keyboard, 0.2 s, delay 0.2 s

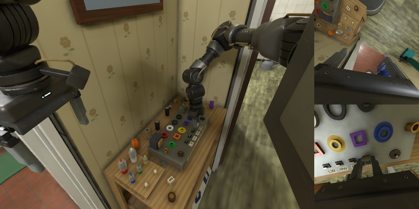R 188 598 638, 10 99 -6, 54 0 84, 26. L -201 218 205, 0 100 0, -28 0 -96, 110. Base. Camera 671, -3 58 82, 100 6 0

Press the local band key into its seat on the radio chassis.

R> f7 x26
